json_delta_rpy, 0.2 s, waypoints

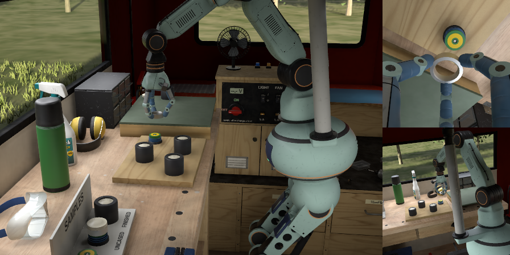R 467 164 122, -1 -1 -100, 100 -1 -1, 40, tips 0 -28 146, 25 14 146, -25 14 146. Base. Camera 184 1693 609, 10 -94 -33, -99 -11 0

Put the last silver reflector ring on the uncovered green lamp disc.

{"arm": {"position": {"x": 4.7, "y": 22.7, "z": -26.0}, "rotation": {"roll": 0.5, "pitch": -0.2, "yaw": 0.1}, "grip": 0.18, "thumb": {"thumb_x": 0.0, "thumb_y": 8.4, "thumb_z": -2.8}, "index": {"index_x": -10.2, "index_y": -5.3, "index_z": -4.1}, "middle": {"middle_x": 10.9, "middle_y": -6.4, "middle_z": -4.2}}, "base": {"forward": -0.1, "left": 0.2, "turn_left": 0.0}}
